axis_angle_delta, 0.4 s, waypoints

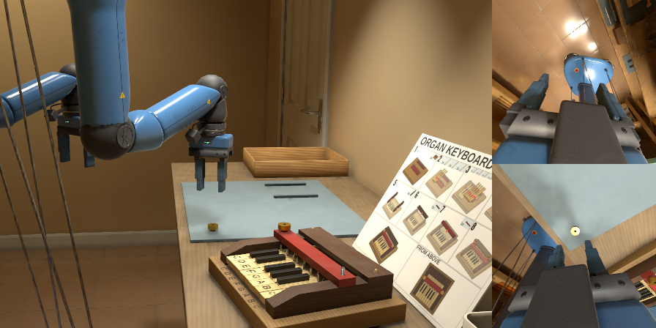R 401 -208 972, 0 -1 -100, 37 -93 1, 42. L 346 218 984, 0 0 -100, 0 -100 0, 94. Base. Camera -579 -994 1300, 80 56 -21, 58 -82 2

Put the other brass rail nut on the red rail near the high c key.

right position: 0.0 -0.7 -4.7; gripper: 3.7
left position: -0.2 -0.2 0.1; rotation: 0.71 -0.71 0.02 0.1
base: 0.0 0.0 0.0
